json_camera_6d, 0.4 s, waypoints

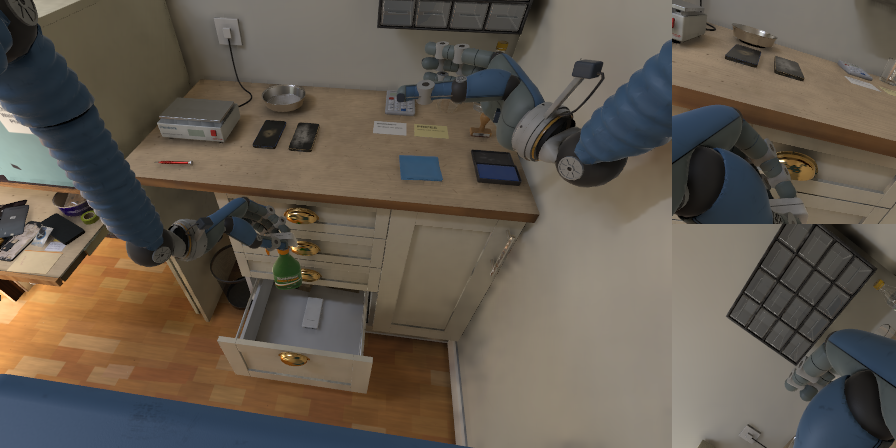R 162 -281 643, -91 -27 31, 41 -67 62, 154, tips 26 -17 196, 37 167 199, 7 168 200, -22 168 194. L -148 40 902, 74 42 53, 8 72 -69, 18, tips 29 -60 199, 38 -104 198, 7 -103 196, -22 -116 194. Head 8 46. Camera 1310, 0 -69 -72
{"right": {"position": [0.162, -0.281, 0.643], "rotation": [-0.043, -0.692, -0.720, 0.412, -0.669, 0.619], "gripper": 0.154, "thumb": [0.026, -0.017, 0.196], "index": [0.037, 0.167, 0.199], "middle": [0.007, 0.168, 0.200], "ring": [-0.022, 0.168, 0.194]}, "left": {"position": [-0.148, 0.040, 0.902], "rotation": [0.664, -0.556, -0.499, 0.085, 0.719, -0.689], "gripper": 0.018, "thumb": [0.029, -0.060, 0.199], "index": [0.038, -0.104, 0.198], "middle": [0.007, -0.103, 0.196], "ring": [-0.022, -0.116, 0.194]}, "head": [0.140, 0.801]}

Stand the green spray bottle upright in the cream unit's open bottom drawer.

{"right": {"position": [0.162, -0.249, 0.675], "rotation": [-0.043, -0.692, -0.721, 0.413, -0.669, 0.618], "gripper": 0.154, "thumb": [0.026, -0.017, 0.196], "index": [0.037, 0.167, 0.199], "middle": [0.007, 0.168, 0.200], "ring": [-0.022, 0.168, 0.194]}, "left": {"position": [-0.148, 0.071, 0.933], "rotation": [0.665, -0.556, -0.499, 0.086, 0.721, -0.688], "gripper": 0.003, "thumb": [0.028, -0.086, 0.189], "index": [0.038, -0.092, 0.194], "middle": [0.008, -0.092, 0.191], "ring": [-0.022, -0.116, 0.194]}, "head": [0.140, 0.801]}
